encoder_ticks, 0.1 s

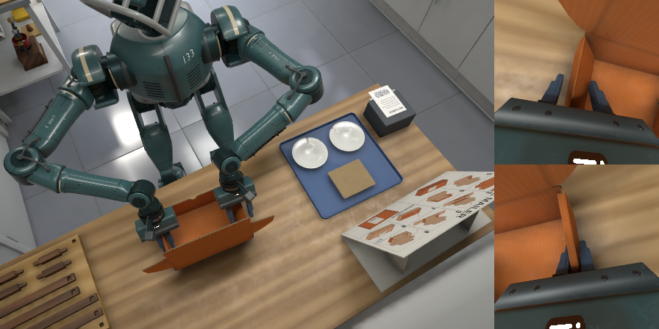R joints 94 44 -105 106 -118 64 -111, 542 -175 24, 49 3 -87, 5 -100 0, 13. L joints 99 23 -107 98 -112 69 -95, 537 56 41, 46 -1 -89, 4 -100 3, 49. Torso joints 263. Base. Camera 910 -34 1121, -44 14 -89, 36 93 -3
3121,2547,851,3258,705,2780,780,13,3174,2309,831,3168,779,2834,969,49,263,0,0,2048

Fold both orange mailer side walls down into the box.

3113,2546,844,3260,683,2776,794,13,3175,2306,819,3173,756,2843,983,9,262,0,0,2048
